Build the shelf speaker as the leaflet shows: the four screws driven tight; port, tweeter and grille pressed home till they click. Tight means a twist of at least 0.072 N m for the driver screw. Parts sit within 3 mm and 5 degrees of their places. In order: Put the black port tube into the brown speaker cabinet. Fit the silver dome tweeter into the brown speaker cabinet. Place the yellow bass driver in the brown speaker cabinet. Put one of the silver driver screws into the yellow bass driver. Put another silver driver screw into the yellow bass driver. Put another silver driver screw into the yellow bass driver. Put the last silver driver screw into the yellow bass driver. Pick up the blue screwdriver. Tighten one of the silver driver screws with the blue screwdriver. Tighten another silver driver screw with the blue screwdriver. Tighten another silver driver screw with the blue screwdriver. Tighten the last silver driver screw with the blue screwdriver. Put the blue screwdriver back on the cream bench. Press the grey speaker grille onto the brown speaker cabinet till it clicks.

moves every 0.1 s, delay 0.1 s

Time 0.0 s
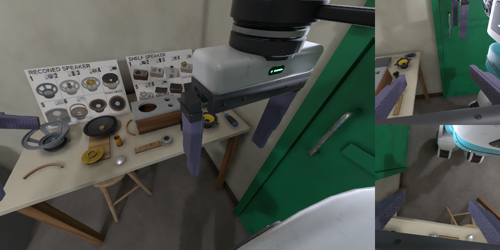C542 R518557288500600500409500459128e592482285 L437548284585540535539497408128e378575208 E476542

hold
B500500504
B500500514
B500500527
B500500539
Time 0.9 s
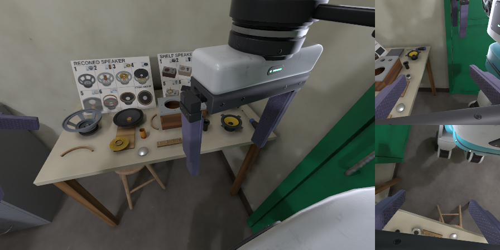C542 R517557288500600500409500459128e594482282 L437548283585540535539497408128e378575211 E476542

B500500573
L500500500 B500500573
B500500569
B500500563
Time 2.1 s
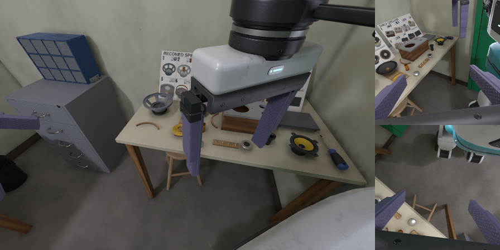C542 R518557288500600500409500459128e592482285 L437548284585540535539497408128e378575208 E476542

hold
R504500513502507503460
R509500527503514506460
R513500531503516507460
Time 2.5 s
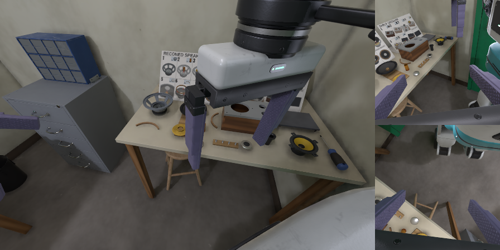C542 R519557292497600502406498466128e594483285 L437548284585540535539497408128e378575208 E476542

R513501530504516507500
R513503528504516507460
R513504527503516507479
R514506527502517507500
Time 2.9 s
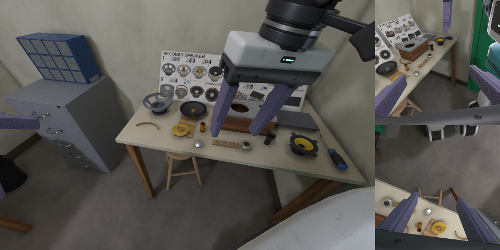C542 R525558305486599508401487489068e606492284 L437548284585539535539497408128e378575208 E476542

R514508526502517507500
R514509524502516506500
R514510523501516506500
R513513522500517507500
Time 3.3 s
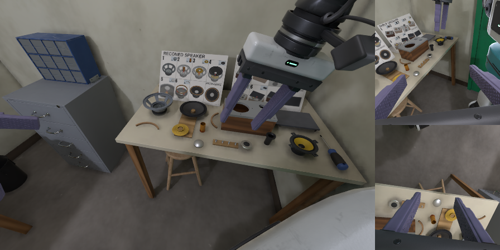C542 R531562316479597514404477514067e615503283 L437548284585540535539497408128e378575208 E476542

R513515521500517507500
R512516520500516506500
R511517519499516506500
R510519517498516507500
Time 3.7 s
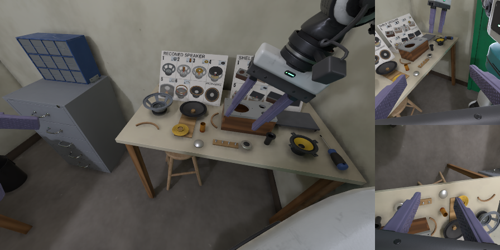C542 R536569325472594519413467538067e622517283 L437548284585540535539497408128e378575208 E476542

R508520516498516507500
R506522514498516507500
R504523512497516507500
R502524511496516508500
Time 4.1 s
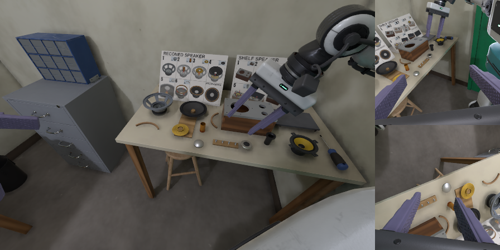C542 R539578332466591522430460559067e626538285 L437548284585540535539497408128e378575208 E476542

R500526509496516508500e495546497
R497526508496516507500e496533494
R494526507496515507500e496527493
R490526505495515508500
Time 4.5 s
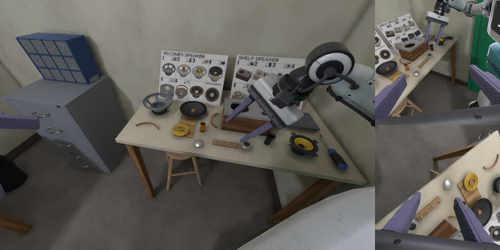C542 R538590336461589525451457576067e624559284 L437548284585540535539497408128e378575208 E476542

R487527503495515509500
R483525502495514509500
R480524501494514509500
R476522499494514509500
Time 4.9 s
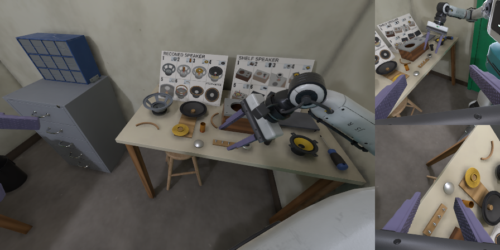C542 R532601337455585527476459588067e622569281 L437548284585540535539497408128e378575208 E476542

R473520498494513510500
R469518496494513510500
R466516495493513510500
R462512493493512511500
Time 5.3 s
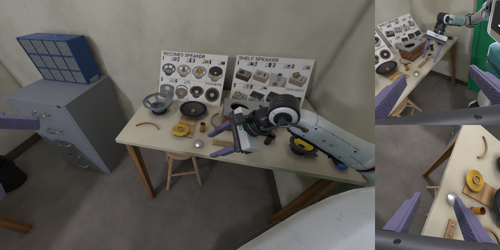C542 R519610336449581528500467594067e617578282 L437548284585540535539497408128e378575208 E476542

R459508492493512511500
R457503490493512512500e467536501
R456499489493512512500e464535499
R455495488493511512500e461531499
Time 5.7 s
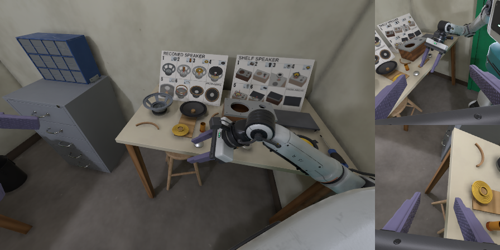C542 R501613332441575530523480595067e605592283 L437548284585540535539497408128e378575208 E476542

R453490487493511512500
R454485486493510513500
R458482487494509512500
R475489492496505507500
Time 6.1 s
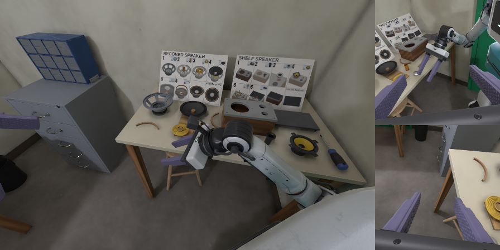C542 R481608326433566532540496591067e586604283 L437548284585540535539497408128e378575208 E476542

R492496497
R500500500500500501500
hold
hold
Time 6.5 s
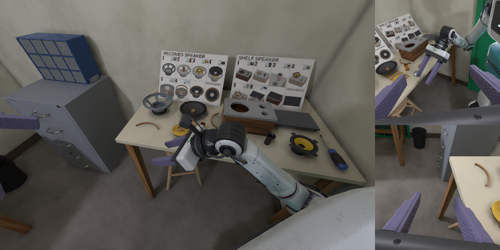C542 R476606325431564533543500590067e580607283 L437548284585540535539497408128e378575208 E476542

R500500500
B502500495
B506500487
B510500479
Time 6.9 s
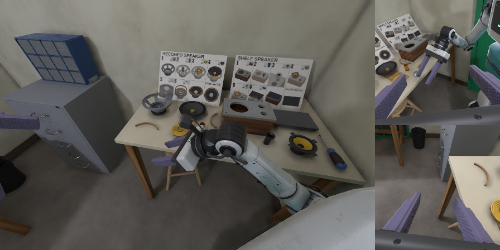C542 R476606325431564533543500590067e580607283 L437548284585540535539497408128e378575207 E476542

B514500470
B518499462
R501500501 L501500501 B522499454
B525499448
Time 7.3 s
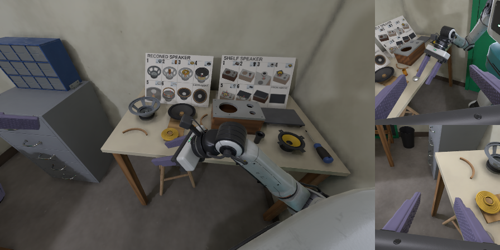C542 R476606325431564533543500590067e579607283 L437548284585540535539497408128e378575205 E476542

B527499441
B530498435
B533498430
B534497427
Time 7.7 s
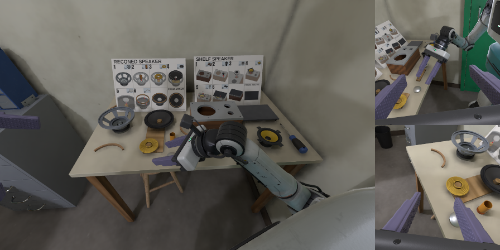C542 R477606325431564533543500590067e579607283 L437548284585540535539497408128e379575203 E476542

L500500501 B535497424
R501500500500501500500 B537497421
B538498420
B537497420
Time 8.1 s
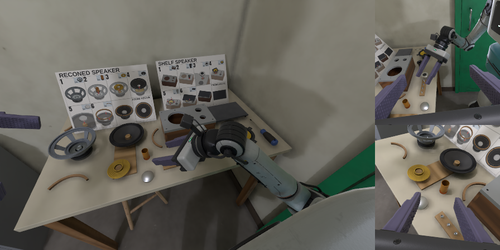C542 R477606325431564534544500590067e579607283 L437548284585540535539497408128e379575202 E476542

B537497420
B536497422
B535498425
B533498429
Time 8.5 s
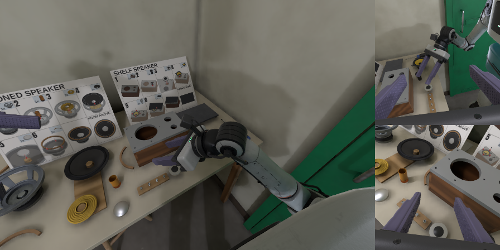C542 R477606325431564533544500590067e579607283 L437548284585540535539497408128e379575203 E476542

B531498433
B529498438
B526499444
B523499451
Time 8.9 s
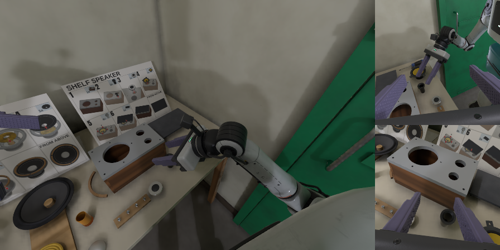C542 R477606325431564533544500590067e579607282 L437548284585540535539497408128e379575204 E476542

B519499459
R500500499 L500500499 B515499467
B512500475
R499500499 B508500483
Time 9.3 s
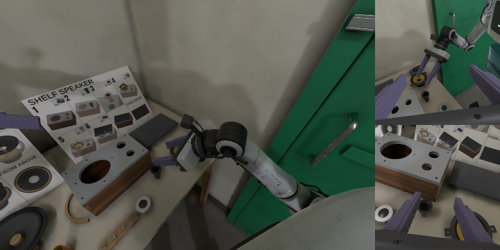C542 R477606325431564533544500590067e580607282 L437548284585540535539497408128e378575206 E476542

R498500500500499500500 L499500499 B504500492
B500500492
B499500479
R501500500 B500500461
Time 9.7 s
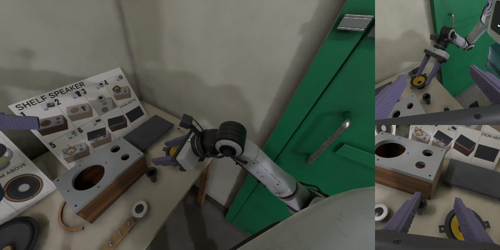C542 R476606325431564533543500590067e579607283 L437548284585540535539497408128e378575207 E476542

R502500501 L501500502 B501500448
B500500443
B500500448
B500500460
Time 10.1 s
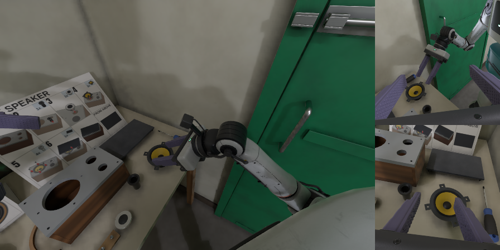C542 R477606325431564533543500590067e579607284 L437548284585540535539497408128e378575205 E476542

B500500477
R499500500
R499500499 L499500499
hold
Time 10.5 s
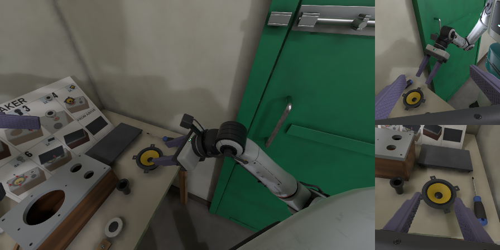C542 R476606325431564533543500590067e580607283 L437548284585540535539497408128e378575208 E476542

hold
hold
E508501
E532503
E565505
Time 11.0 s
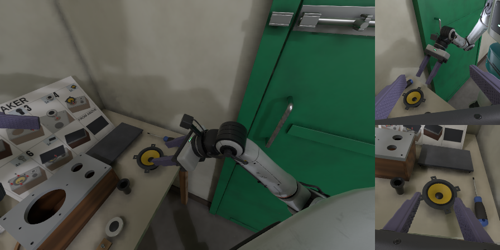C542 R477606325431564533544500590067e581607282 L438548284585540535539497408128e378575209 E476542

E597507
E616509
E618509
E602508
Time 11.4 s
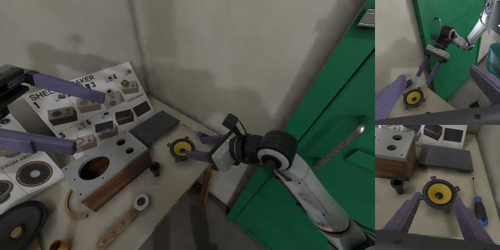C544 R512605327447564555572500569067e594607251 L461547303592540503504497400128e378575253 E497544

E570506
hold
hold
hold
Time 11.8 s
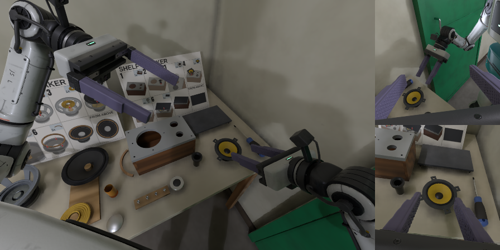C545 R546605317470564571592500539067e596606216 L489547312587540470469497405128e395574294 E517546

hold
hold
hold
L501501500500499500460
L504508502499493502460
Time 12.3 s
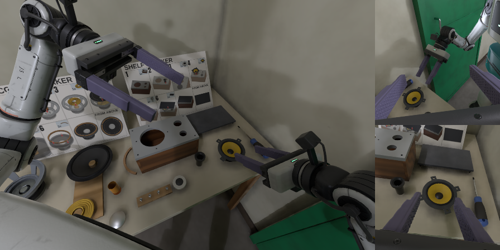C545 R548604316471564571593500538067e596606215 L491547312586540469467497406128e396574296 E518546

L507517504498487504460
L509521504498484504500
L510522505497483504460
L510522505497483505460
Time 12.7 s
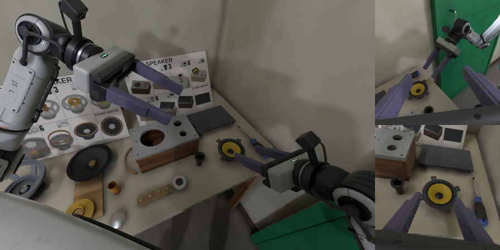C545 R548604316471564571593500538067e596606215 L494554314589544485487493401092e391575291 E518546

L509522505498483505500
L509521505498483505500
L509521506497483504500
L509520514497483504500
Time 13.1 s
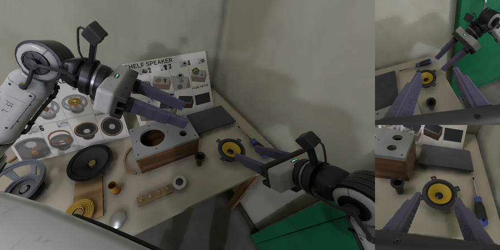C545 R548604316471564571593500538067e596606215 L499564316586550506514489402063e385573285 E518546

L509520523498483504500
L512520527498483505500
L513521526497483505500
L515522522497482504500
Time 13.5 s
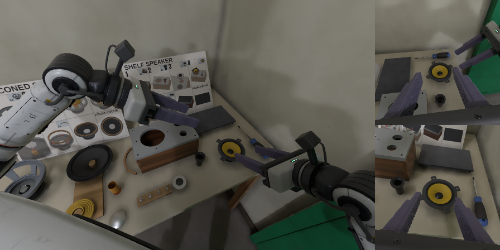C545 R548604316471564571593500538067e596606215 L503573326579556526539487409063e388574288 E518546

L517523518498482504500
L518524512498483505500
L517525507497483505500
L515525501498482505500
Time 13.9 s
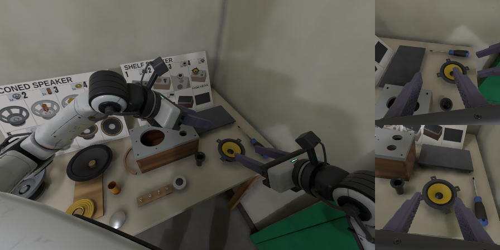C545 R548604316471564571593500538067e596606215 L511583332566563542562487423063e401580296 E518546

L512525496498482505500
L508523491498483505500
L504522488497483505500e535510505
L498521485497482505500e529504506
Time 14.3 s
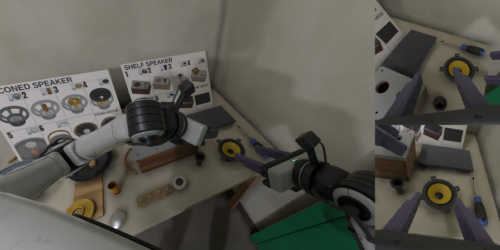C545 R547604316471564571593500538067e596606215 L516594330548569555581490442063e419588300 E518546

L493520484498482505500e525500507
L489518484498483505500e522499506
L488518487497483505500e520493510
L494520493496484504500e520476520
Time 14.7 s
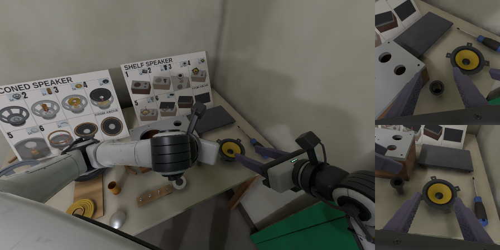C545 R548605316471564571593500538067e596606215 L512603323527573562594494466063e430589302 E518546

L500521499497484504500e522461528
L502522504497486504500e520468521
L501522506498490503500e513484509
L501520505498495501500e504491505
